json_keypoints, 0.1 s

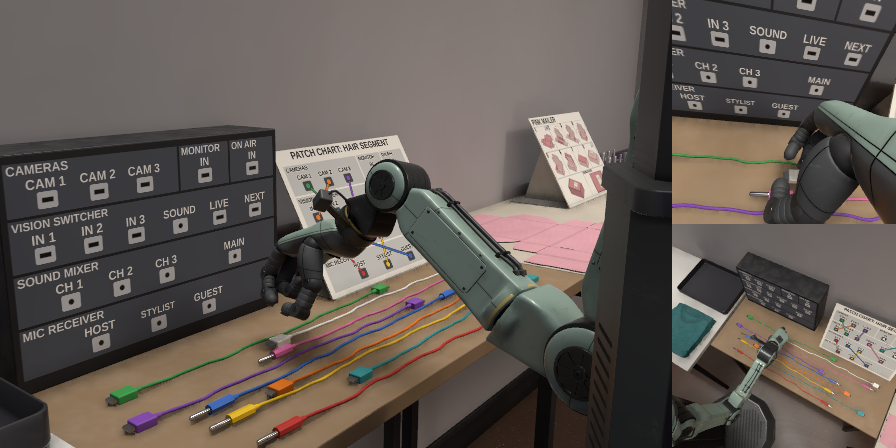R 353 479 851, -27 35 -90, 75 66 3, 16, tips 22 30 129, 23 79 131, 8 53 89, -13 49 80. Base. Camera -597 243 1205, 96 15 -22, 16 -99 0
{"arm": {"points": [385.8, 436.9, 958.6, 339.8, 467.0, 850.3, 367.2, 491.0, 851.5], "thumb": [21.9, 30.3, 129.0], "index": [23.1, 78.9, 130.6], "middle": [7.8, 52.7, 89.4], "ring": [-13.4, 48.6, 79.8]}, "base": [0.0, 0.0, 0.000]}

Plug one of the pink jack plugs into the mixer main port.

{"arm": {"points": [380.8, 434.5, 935.3, 333.6, 466.9, 828.6, 357.4, 489.1, 829.8], "thumb": [22.0, 32.7, 128.7], "index": [22.8, 77.2, 130.5], "middle": [7.7, 52.6, 89.9], "ring": [-13.4, 48.6, 79.7]}}
